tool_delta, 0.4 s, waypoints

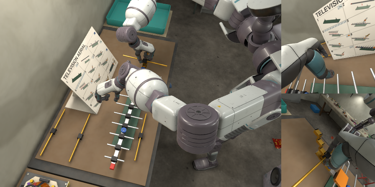R 71 982 978, 0 100 -1, 98 0 18, 14, tips 24 34 153, 25 81 154, 9 56 78. L -128 977 677, 0 100 1, 99 -1 13, 39, tips 21 -17 153, 21 -98 154, 9 -55 93. Base. Camera 1119, 4 80 59, 100 -5 0

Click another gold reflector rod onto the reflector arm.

R500500500500500500486t505539485i506462483m500500500 L404396527501500448501t500500500i500500500m500500500 B500500500
